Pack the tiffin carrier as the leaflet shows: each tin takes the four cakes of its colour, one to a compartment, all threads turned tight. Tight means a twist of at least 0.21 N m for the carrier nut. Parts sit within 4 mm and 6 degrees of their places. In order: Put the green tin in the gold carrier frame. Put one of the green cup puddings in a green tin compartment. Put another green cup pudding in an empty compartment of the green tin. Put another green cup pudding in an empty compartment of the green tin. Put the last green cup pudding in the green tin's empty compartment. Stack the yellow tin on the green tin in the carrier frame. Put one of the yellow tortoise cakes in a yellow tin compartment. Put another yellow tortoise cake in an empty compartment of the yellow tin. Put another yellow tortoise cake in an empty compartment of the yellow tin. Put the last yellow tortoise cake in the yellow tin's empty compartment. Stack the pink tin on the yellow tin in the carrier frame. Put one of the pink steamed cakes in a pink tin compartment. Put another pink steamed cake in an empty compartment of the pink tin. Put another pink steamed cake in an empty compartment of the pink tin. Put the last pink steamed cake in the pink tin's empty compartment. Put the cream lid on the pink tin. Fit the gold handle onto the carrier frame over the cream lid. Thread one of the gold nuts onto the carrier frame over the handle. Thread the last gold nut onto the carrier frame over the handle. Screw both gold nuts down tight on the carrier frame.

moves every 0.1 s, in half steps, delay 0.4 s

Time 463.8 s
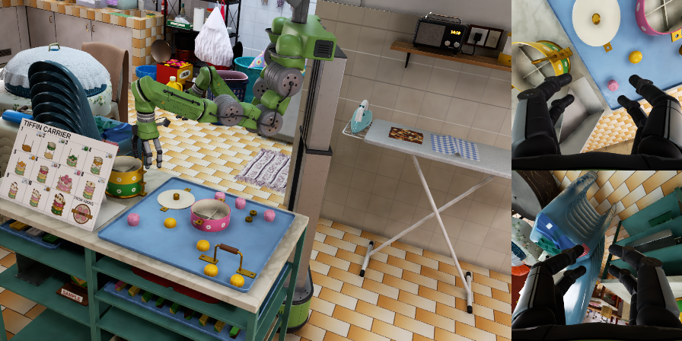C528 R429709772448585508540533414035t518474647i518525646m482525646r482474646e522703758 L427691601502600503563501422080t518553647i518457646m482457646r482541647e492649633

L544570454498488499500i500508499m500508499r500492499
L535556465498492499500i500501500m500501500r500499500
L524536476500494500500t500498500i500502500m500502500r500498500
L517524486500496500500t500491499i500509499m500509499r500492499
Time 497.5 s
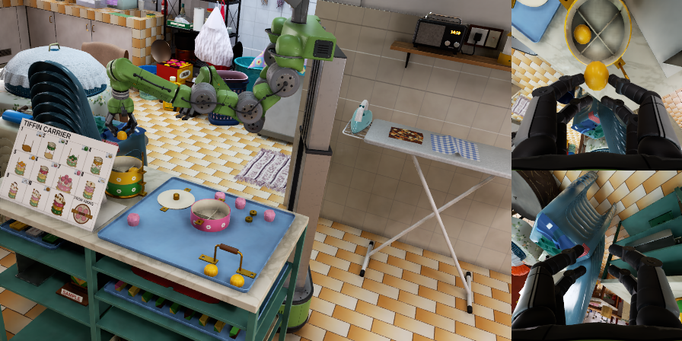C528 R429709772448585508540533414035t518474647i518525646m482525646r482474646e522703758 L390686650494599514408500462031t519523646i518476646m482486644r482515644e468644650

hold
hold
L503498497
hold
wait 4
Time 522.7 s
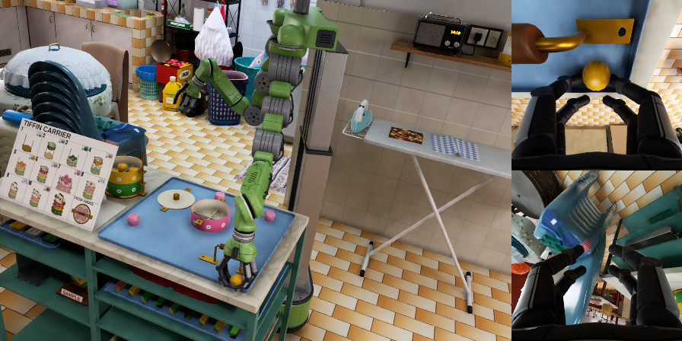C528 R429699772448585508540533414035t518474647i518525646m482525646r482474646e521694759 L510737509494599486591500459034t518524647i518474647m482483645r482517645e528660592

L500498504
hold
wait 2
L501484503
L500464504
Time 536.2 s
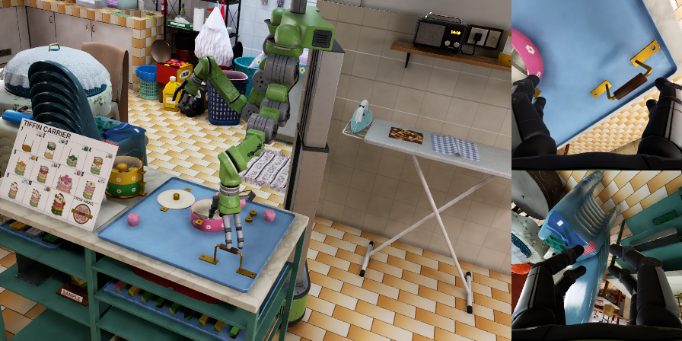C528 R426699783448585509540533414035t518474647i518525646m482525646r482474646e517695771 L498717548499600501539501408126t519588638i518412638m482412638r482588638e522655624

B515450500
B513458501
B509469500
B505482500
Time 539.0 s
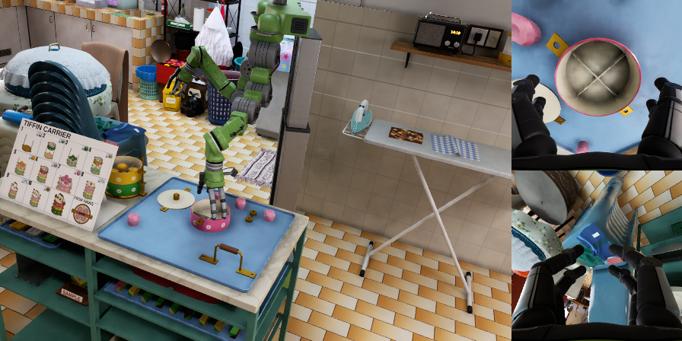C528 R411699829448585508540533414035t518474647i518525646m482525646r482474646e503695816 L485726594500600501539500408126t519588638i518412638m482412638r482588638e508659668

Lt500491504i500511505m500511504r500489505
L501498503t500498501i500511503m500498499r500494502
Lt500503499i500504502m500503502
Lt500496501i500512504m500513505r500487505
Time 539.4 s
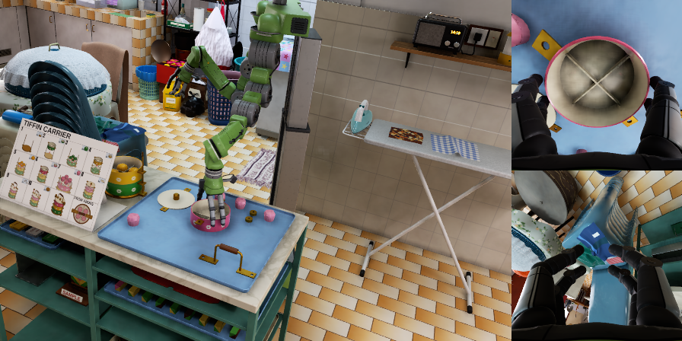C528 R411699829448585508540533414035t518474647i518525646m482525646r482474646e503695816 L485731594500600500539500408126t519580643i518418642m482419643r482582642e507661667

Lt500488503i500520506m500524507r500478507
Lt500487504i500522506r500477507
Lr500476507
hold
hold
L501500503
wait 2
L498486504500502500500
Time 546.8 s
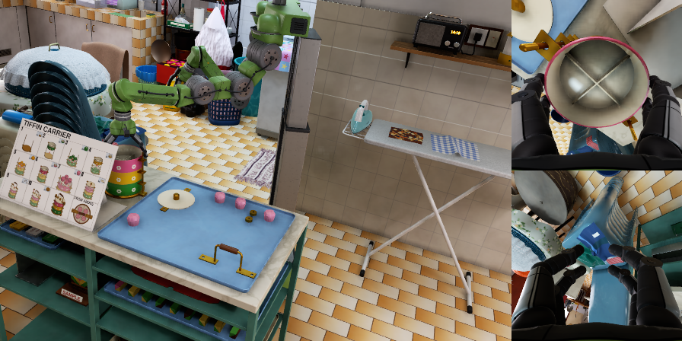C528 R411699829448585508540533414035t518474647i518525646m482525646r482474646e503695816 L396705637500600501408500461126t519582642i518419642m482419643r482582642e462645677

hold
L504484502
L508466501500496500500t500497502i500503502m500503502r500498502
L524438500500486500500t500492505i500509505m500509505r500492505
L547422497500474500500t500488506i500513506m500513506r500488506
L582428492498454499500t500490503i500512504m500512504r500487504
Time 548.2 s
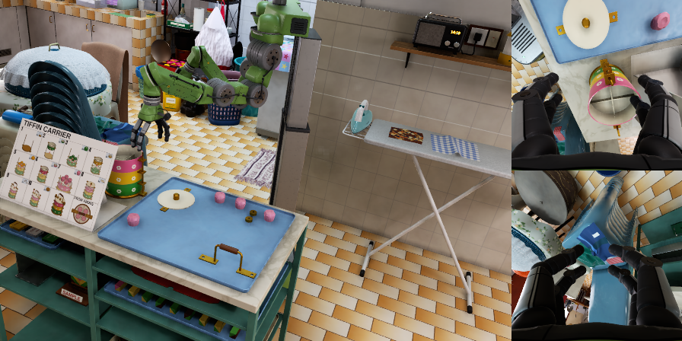C528 R412699829448585508540533414035t518474647i518525646m482525646r482474646e503695816 L425687634498600499448498415114t518568647i518438647m482438647r482562647e483647682

L615574487502432496500t500491500i500512500m500512500r500488500
L613572487500434496500t500491500i500510500m500511500r500490500
L609570487500436496500t500490500i500505500m500505500r500495500
L594560489502444496500t500490500i500503500m500504500r500497500
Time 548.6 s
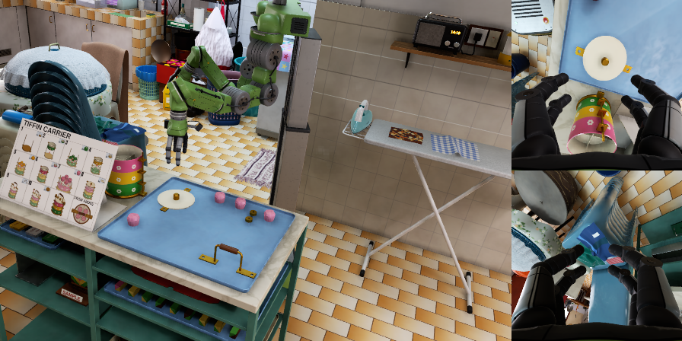C528 R411699829448585508540533414035t518474647i518525646m482525646r482474646e503695816 L450698631500600500498500400088t518557647i518453647m482452647r482547647e498657687

L578550493501454498500t500490500i500502500r500498500
L554534496501466498500t500499499i500505499m500505499r500495499
L537522496499478497500t500495499i500512498m500512498r500488498
L521512498498488499500t500499500i500501500m500501500r500499500
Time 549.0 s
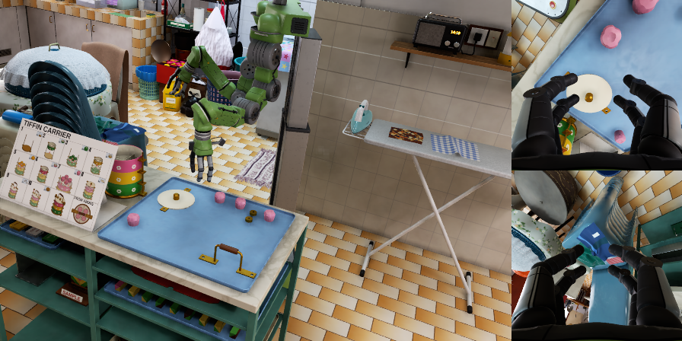C528 R411699829448585508540533414035t518474647i518525646m482525646r482474646e503695816 L474713628501600501546500411064t518545647i518465647m482464647r482535647e510669692

L511506500t500492499i500506499m500505499r500494499
L506500501500498500500t500498501i500494501m500494501r500506501
hold
hold
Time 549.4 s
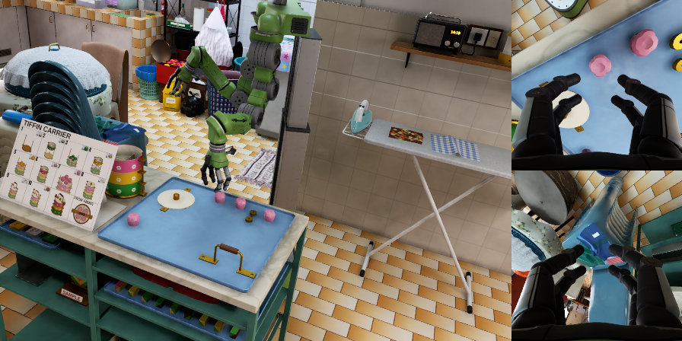C528 R411699829448585508540533414035t518474647i518525646m482525646r482474646e503695816 L486722626502600502568500426051t518537646i518470646m482470646r482530646e514674695

hold
hold
hold
hold
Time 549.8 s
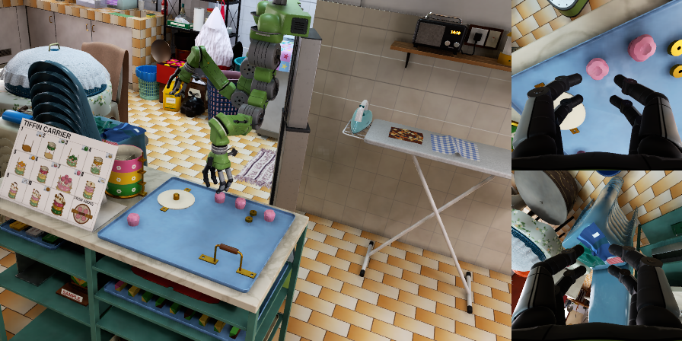C528 R411699829448585508540533414035t518474647i518525646m482525646r482474646e503695816 L487723626502600502570500428048t518533647i518469646m482469646r482531646e514675695

L502500501
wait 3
L502508501500498500500
L502520501500496500500
L502536501500496500500
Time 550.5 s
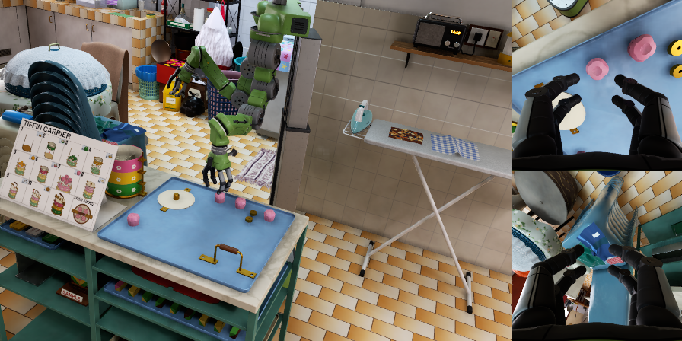C528 R411699829448585508540533414035t518474647i518525646m482525646r482474646e503695816 L487723626502600502569500428051t518533647i518467647m482467647r482533647e514675695

L502544501500496500500
L502540501
L502528501t500496500i500503500m500503500r500497500
L502514501t500491500i500508500m500508500r500492500
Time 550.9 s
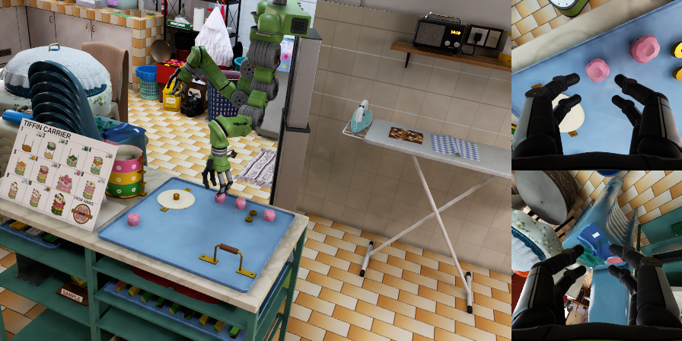C528 R411699829448585508540533414035t518474647i518525646m482525646r482474646e503695816 L487726626502600502571500429051t518533647i518467647m482467647r482533647e514676695

L503506503t500487500i500512500m500512500r500488500
Lt500487500i500512500m500512500r500488500
Lt500497499i500502500
L502500501t500496498i500508498m500502499r500498499
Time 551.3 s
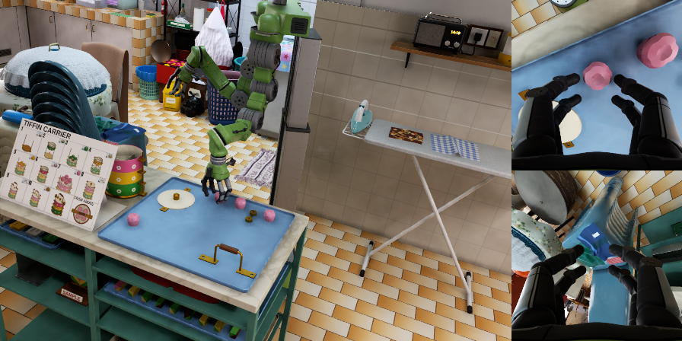C528 R411699829448585508540533414035t518474647i518525646m482525646r482474646e503695816 L487734626502600503572500430047t518531647i518468647m482468647r482532647e514679695

Lt500495497i500512496m500502498r500498498
Li500511497
Lt500491498i500512497m500504499r500496499
hold
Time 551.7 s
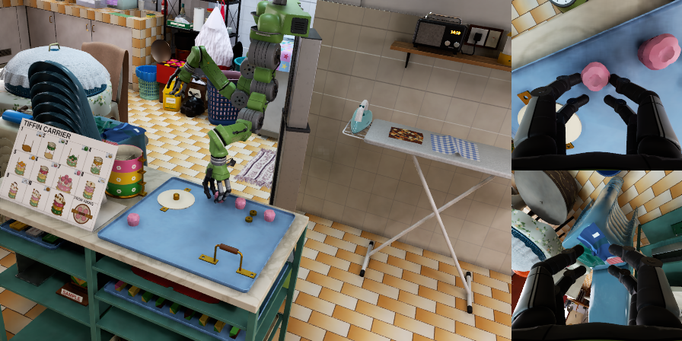C528 R411699829448585508540533414035t518474647i518525646m482525646r482474646e503695816 L487734626502600502572500430038t518525648i518471648m482481647r482519647e515680696

hold
L499486502
L493468501
L476446505500502500500
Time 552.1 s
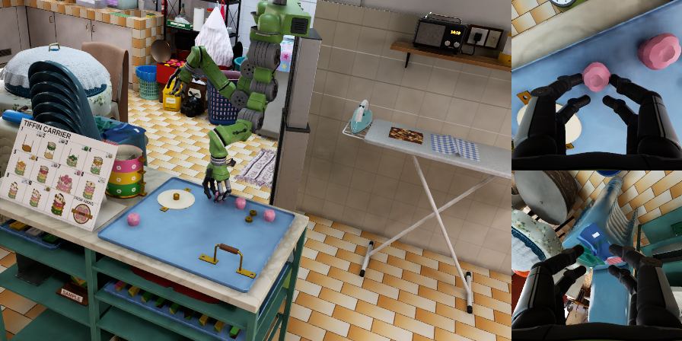C528 R411699829448585508540533414035t518474647i518525646m482525646r482474646e503695816 L487734626502600502572500430035t518524647i518473647m482483645r482517645e515680696

L455428508500506500500
L427424512500510500500
L407426513500514500500
L397430516500514500500
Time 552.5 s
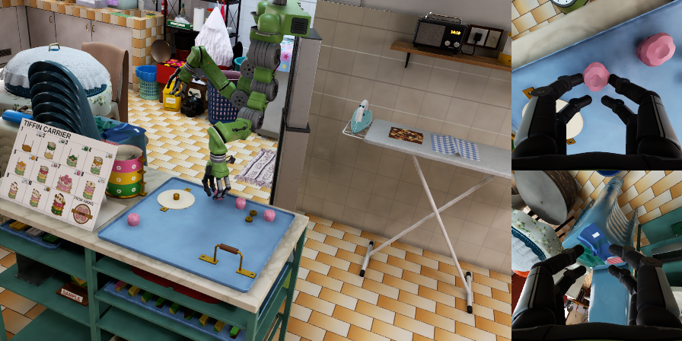C528 R411699829448585508540533414035t518474647i518525646m482525646r482474646e503695816 L486730626502600502572500430033t518523647i518474647m482485645r482515645e514679695

L394432517502514501500
Re500498500 L394432517502514501500e444438473
Re499498502 L396432518500514500500e442426477
L396432518499514502500e439430480
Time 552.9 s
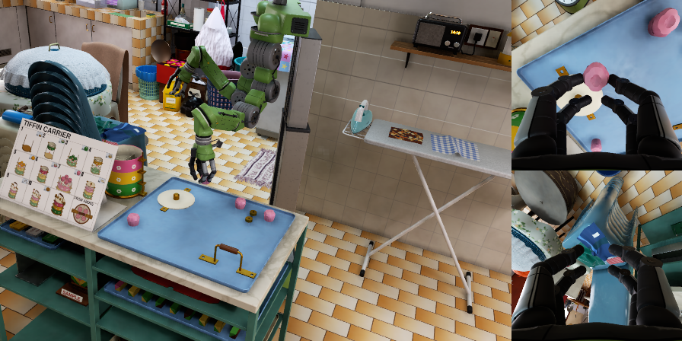C528 R411699829448585508540533414035t518474647i518525646m482525646r482474646e503695816 L469714628503600501566499425032t518522647i518474647m482485645r482515645e509672692

Re503498499 L396432518501516503500e434436477
Re500502500 L394432517501516503500e431432478
L393436519499514502500e426438480
L392444518499514502500e423448481
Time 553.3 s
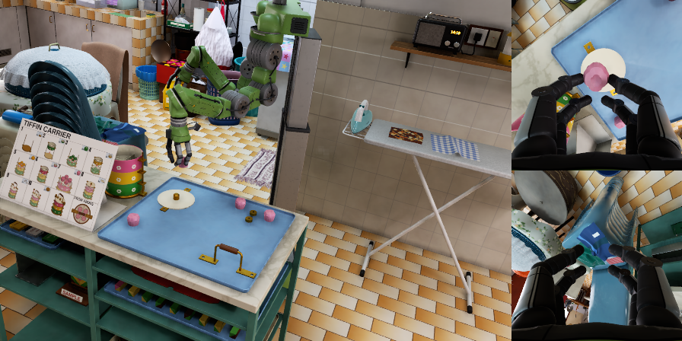C528 R411699829448585508540533414035t518474647i518525646m482525646r482474646e503695815 L446701632504600501558499418032t518522647i518475647m482485645r482515645e497659686

L392456518499514502500e420454482
L406478515498514504500e430466486
L424494513498512504500e445480491
Re496500500 L448504508e459496493
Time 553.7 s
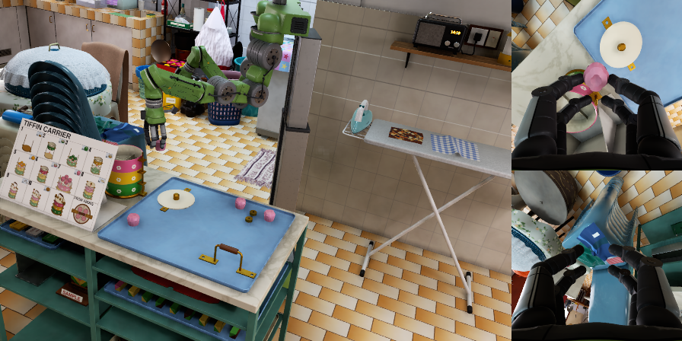C528 R411699829448585508540533414035t518474647i518525646m482525646r482474646e503695815 L423687635504600501548499413031t518522647i518475647m482485645r482515645e482645681

L467506505498504504500
L483506503
L493502501499502502500
hold
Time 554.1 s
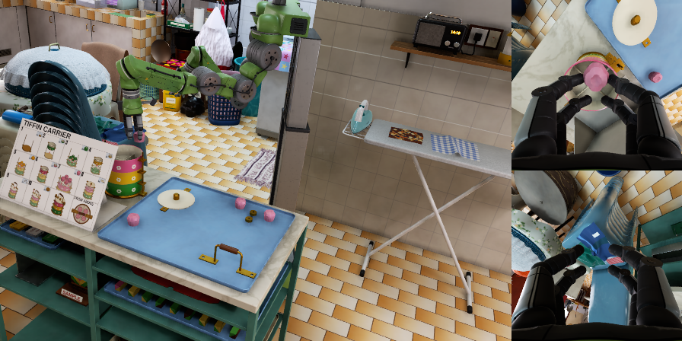C528 R411700829448585508540533414035t518474647i518525646m482525646r482474646e503695816 L404683638504600501540499408031t518522647i518475647m482485645r482515645e467636678

hold
hold
hold
hold
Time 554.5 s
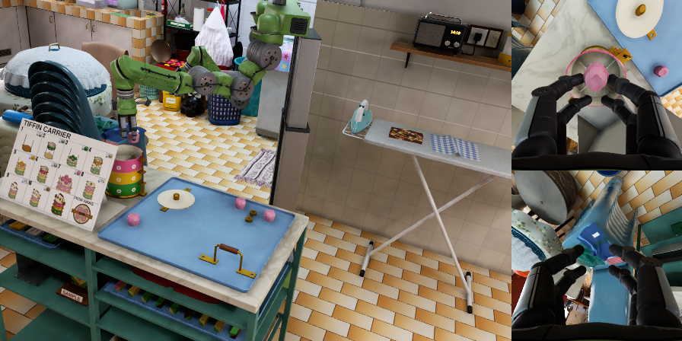C528 R411699829448585508540533414035t518474647i518525646m482525646r482474646e503695816 L400684639504600501538499408031t518522647i518475647m482485645r482515645e463636678

L502512501
L501528503501500503500
L503552503
L504570502
L504572502
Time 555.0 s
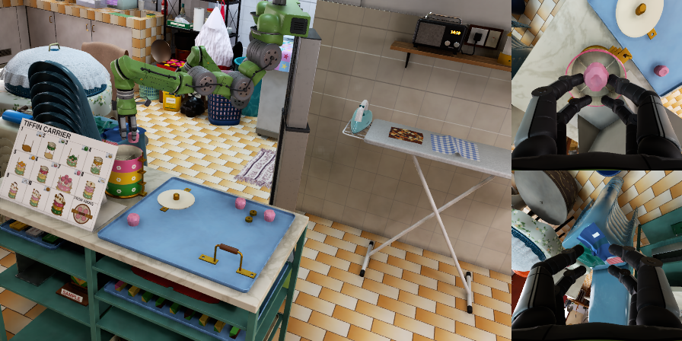C528 R411699829448585508540533414035t518474647i518525646m482525646r482474646e503695816 L400684638503600501538499408031t518522647i518475647m482485645r482515645e463636678

L502560501
L502546501
L503532503t500495499i500507498
L503516503t500498500i500503500
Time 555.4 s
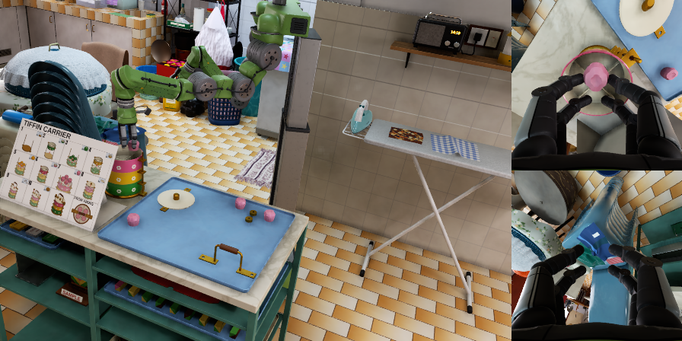C528 R411699829448585508540533414035t518474647i518525646m482525646r482474646e503695816 L400695639503600501538500408031t518522647i518475647m482485645r482515645e463643678

Lt500501500i500499500m500499500r500501500
L502498501t500501500i500499500m500498500r500502500
Lt500502499i500498499m500497500r500503500
Lt500502500i500498500m500497500r500503500
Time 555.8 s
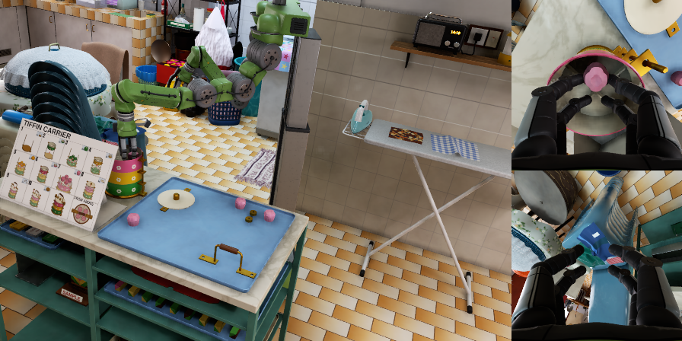C528 R411699829448585508540533414035t518474647i518525646m482525646r482474646e503695816 L400706638503600501538500408031t518522647i518475647m482485645r482515645e464649678

Lt500505500i500495500m500492501r500508501
Lt500505500i500495500m500490501r500510501
Li500497500m500491502
Li500500499m500494501r500506501
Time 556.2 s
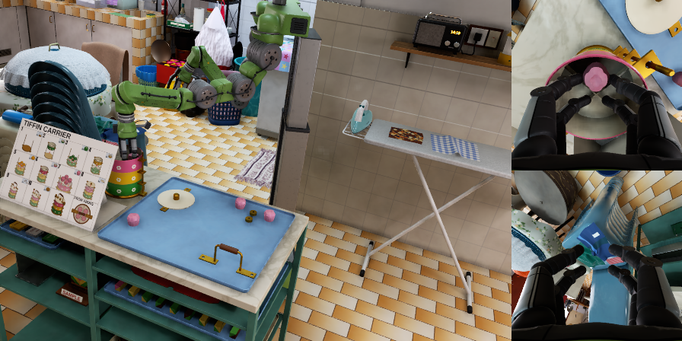C528 R411699829448585508540533414035t518474647i518525646m482525646r482474646e503695816 L400707639502600501538500408036t518524647i518473647m482483645r482517645e464650678

Li500502500
Li500502500
Lm500499500
hold
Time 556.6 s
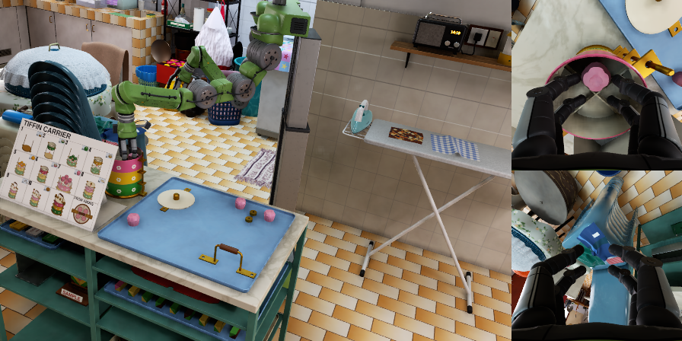C528 R411699829448585508540533414035t518474647i518525646m482525646r482474646e503695816 L400707638502600501538500408046t518530647i518468647m482474646r482526645e464650678

hold
L504490502t500501500i500499500m500498500r500502500
L504478502
L504456502
L508436501t500502500i500497500m500497500r500503500
L533416495500496500500t500503500
L561414485501492498500
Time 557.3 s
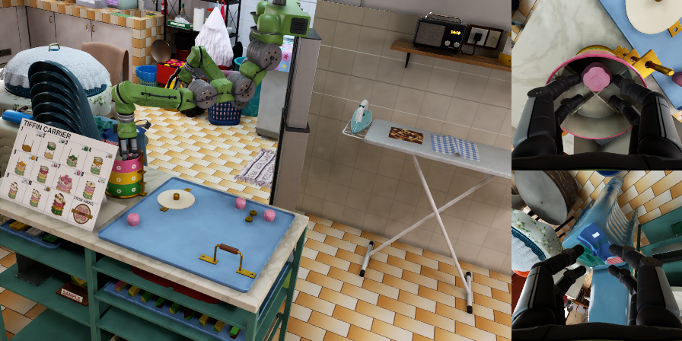C528 R411699829448585508540533414035t518474647i518525646m482525646r482474646e503695816 L400706638502600501538500408044t518530647i518470646m482471646r482529646e464649678

Re497498501 L594440476501486498500e555478498
L619474469501482498500e575500504
L631502466501482498500e580518507
Re503496499 L631516466501482498500e579514509
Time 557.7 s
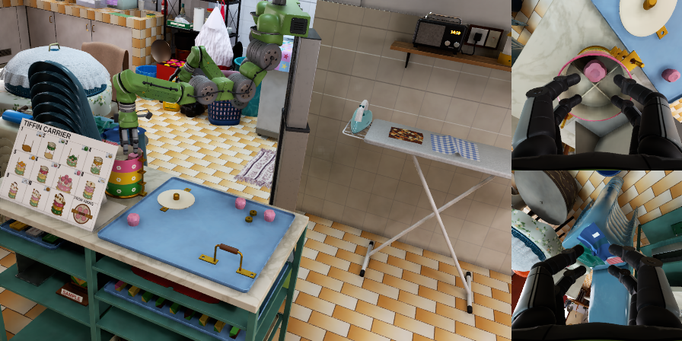C528 R411700829448585508540533414035t518474647i518525646m482525646r482474646e503695816 L402694638502600501539500408049t518532647i518468646m482468646r482532646e466645678

L628530467502482496500e576516512
L624536467502482496500e568524510
L624540467502482496500
L626542468501482498500
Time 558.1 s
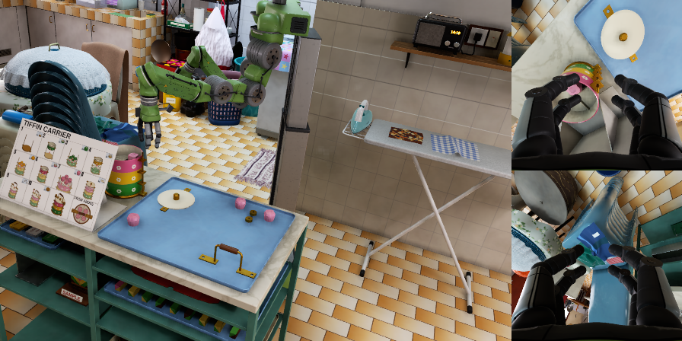C528 R411699829448585508540533414035t518474647i518525646m482525646r482474646e503694815 L424686632501600501549500413051t518534647i518467646m482467646r482533646e481645679

L626542468501482498500
L626542468501482498500
L626542468501482498500
L624542467499482497500
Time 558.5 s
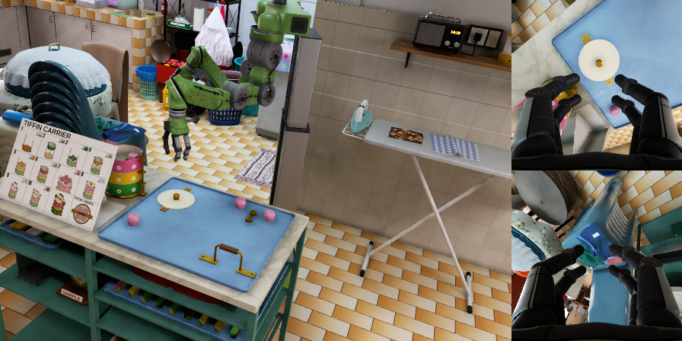C528 R411700829448585508540533414035t518474647i518525646m482525646r482474646e503694815 L451693624501600502560501420051t518534647i518467646m482467646r482533646e497650682

L624540467499482497500
L624540467499482497500
L624540467499482497500
L624540467499482497500
